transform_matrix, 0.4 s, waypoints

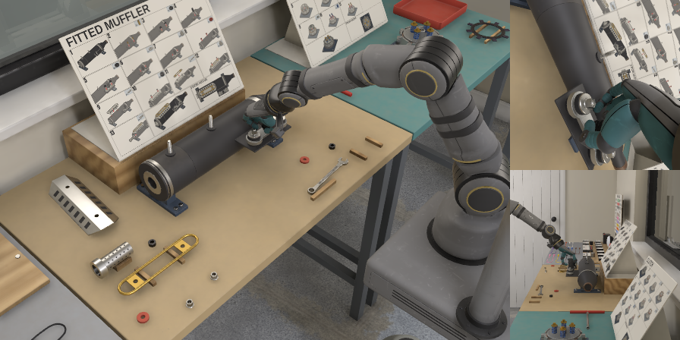R 569 60 936, 6 -31 -95, 98 20 0, 8, tips 15 25 90, 15 54 92, 6 36 62. Base. Camera -210 931 1828, 51 -55 -66, -74 -68 0
matrix: -0.185 0.981 0.064 0.569 0.930 0.196 -0.312 0.060 -0.318 0.002 -0.948 0.936; gripper: 0.008; thumb: 0.015 0.025 0.090; index: 0.015 0.054 0.092; middle: 0.006 0.036 0.062
base: 0.000 0.000 0.000

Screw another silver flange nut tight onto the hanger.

matrix: -0.189 0.980 0.061 0.577 0.928 0.199 -0.315 0.075 -0.321 -0.003 -0.947 0.935; index: 0.015 0.054 0.091
